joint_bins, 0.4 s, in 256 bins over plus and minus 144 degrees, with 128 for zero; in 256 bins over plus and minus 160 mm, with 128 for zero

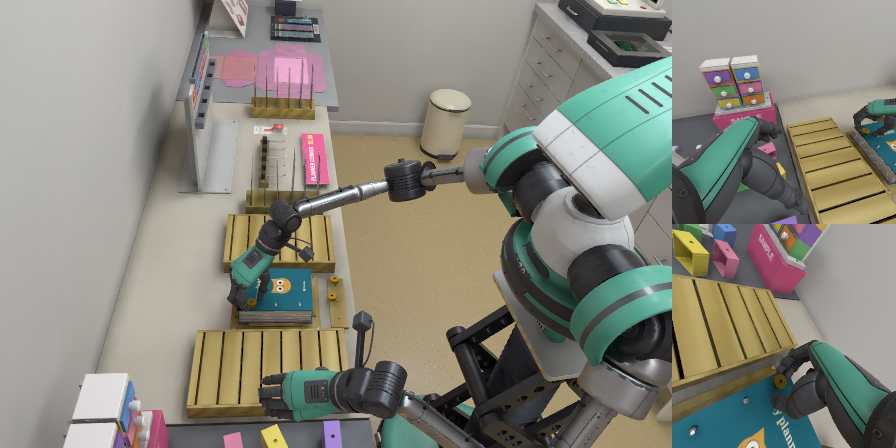R joints 53 37 -49 74 61 -57 -9, 617 -197 37, -1 -2 -100, 84 54 -2, 29, tips 15 25 124, 24 69 126, 6 70 125, -10 40 66, -22 39 59. L joints 31 24 -14 107 44 -78 37, 547 114 170, 0 -56 -83, -100 0 -1, 96, tips 15 12 123, 21 -106 124, 4 -106 125, -13 -107 122, -28 -104 102. Torso joints 300. Base. Camera 640 631 1001, -18 -73 -65, -98 16 9

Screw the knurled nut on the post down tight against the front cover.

133 122 130 112 144 119 91 43 128 135 128 128 126 128 128 121 128 128 128 128 128 128 128 128 128 128 128 128 128 128 255 128 128 128 128 128 128 128 128 128 128 128 128 128 128 128 128 128 128 128
